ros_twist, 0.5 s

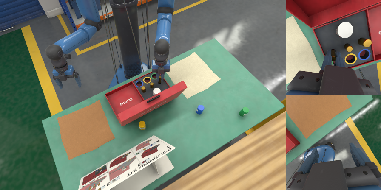R 354 -389 942, 19 -3 -98, -15 -99 0, 94. L 395 115 900, 16 -4 -99, -21 -98 0, 15. Base. Camera 998 -77 1843, -48 7 -88, 20 98 -4

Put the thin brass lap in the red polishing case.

right_twist: {linear: {x: 0.000, y: 0.000, z: 0.000}, angular: {x: 0.00, y: 0.00, z: 0.00}}
right_gripper: {position: 0.094}
left_twist: {linear: {x: 0.000, y: 0.000, z: -0.025}, angular: {x: 0.00, y: 0.00, z: 0.00}}
left_gripper: {position: 0.007}
cmd_vel: {linear: {x: 0.000, y: 0.000}, angular: {z: 0.000}}
